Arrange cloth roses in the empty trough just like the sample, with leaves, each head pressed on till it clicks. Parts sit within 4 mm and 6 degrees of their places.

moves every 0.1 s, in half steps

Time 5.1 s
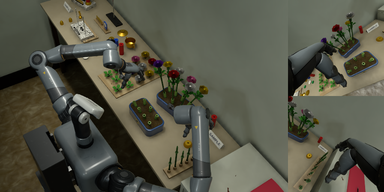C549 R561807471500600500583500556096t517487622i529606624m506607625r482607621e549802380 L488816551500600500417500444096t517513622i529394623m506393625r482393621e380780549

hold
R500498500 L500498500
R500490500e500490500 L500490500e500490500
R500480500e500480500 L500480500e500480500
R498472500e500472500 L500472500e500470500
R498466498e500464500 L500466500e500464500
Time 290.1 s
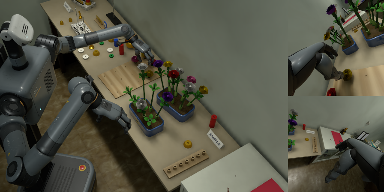C549 R472767449500600500598500480096t517487622i529606623m506607625r482607621e399762393 L506856631526595481423533555060t517492623i527415625m506415624r487460566e393819624

L512574517
L510550503
L506526497
L502506498
hold
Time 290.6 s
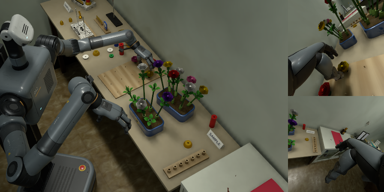C549 R472767449500600500598500480096t517487622i529606623m506607625r482607621e399762393 L508868632527595481423533555060t517492623i527415625m506415624r487460566e398821621

hold
L502516498500496500500
L505534493500494500500
L509540491
L511538491500498500500
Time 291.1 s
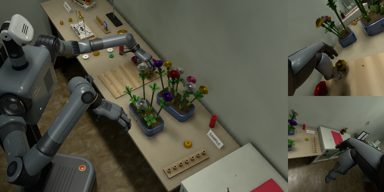C549 R472767449500600500598500480096t517487622i529606623m506607625r482607621e399762393 L509874631527595482422532553060t517492623i527415625m506415624r487460566e399823619

L509536493
L508534495
L506520495
hold
hold
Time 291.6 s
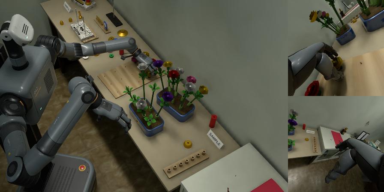C549 R472767449500600500598500480096t517487622i529606623m506607625r482607621e399762393 L511881630527595482421533552060t517492623i527415625m506415624r487460566e403824617

hold
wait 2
Lt500494500i500504499m500505500
hold
Li500505500m500505500
Lt500496500i499505500m500505500
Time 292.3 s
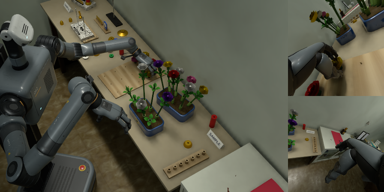C549 R472767449500600500598500480096t517487622i529606623m506607625r482607621e399762393 L511880630527595482421533552050t517486623i527420624m506419624r487460566e403824617

Lt500496500i500505500m500500501
Li500505500m500499500
Lt500496500i500499500
hold
Lt500501500i500501500m500501500
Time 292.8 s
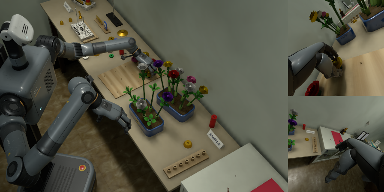C549 R472767449500600500598500480096t517487622i529606623m506607625r482607621e399762393 L511881630527595482421532552046t517482623i526421624m506419625r487460566e403824617

Lt501493499i499507499m500506499r500500499
Lt501482497i499511499m500510498r500500497
Lt502475494i499514498m500513497
Lr500500497
Lt502476494i499515498m500513497r500500497
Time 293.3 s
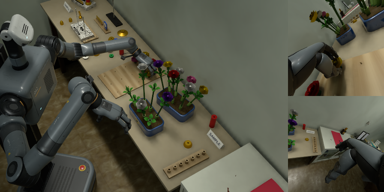C549 R472767449500600500598500480096t517487622i529606623m506607625r482607621e399762393 L511881630527595482421532552038t517478623i526424624m506422624r487460563e403824617

Li499515497m500514497
Lr500500497
Lm500512497
L500488500r500499497
L500468500
